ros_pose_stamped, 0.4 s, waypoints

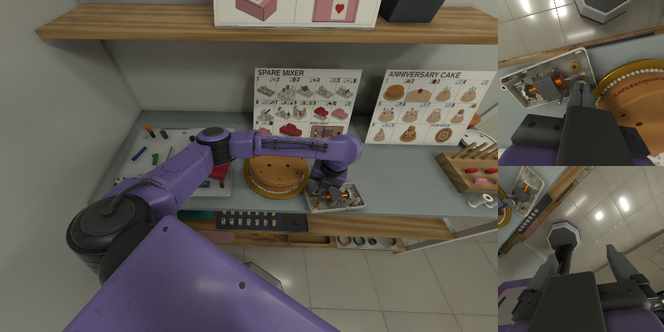R 341 -319 375, 0 0 -100, 0 -100 0, 94. L 487 -17 66, 0 0 -100, -13 99 0, 6. Base. Head 31 55. Camera 112 37 624, 49 29 -82, 52 -86 0
right_pose: {position: {x: 0.3413, y: -0.3194, z: 0.3749}, orientation: {x: -1.000, y: 0.000, z: 0.000, w: 0.000}}
right_gripper: {position: 0.0940}
left_pose: {position: {x: 0.4870, y: -0.0172, z: 0.0655}, orientation: {x: 0.063, y: -0.998, z: 0.000, w: 0.001}}
left_gripper: {position: 0.0064}
base: {forward: 0.0000, left: 0.0000, turn_left: 0.000}
head: {pan: 0.541, tilt: 0.962}

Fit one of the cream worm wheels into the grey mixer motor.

right_pose: {position: {x: 0.3413, y: -0.3193, z: 0.3750}, orientation: {x: -1.000, y: 0.000, z: 0.000, w: 0.000}}
left_pose: {position: {x: 0.4879, y: -0.0169, z: 0.0554}, orientation: {x: 0.067, y: -0.998, z: 0.001, w: 0.002}}
left_gripper: {position: 0.0000}
base: {forward: 0.0000, left: 0.0000, turn_left: 0.001}
head: {pan: 0.539, tilt: 0.962}
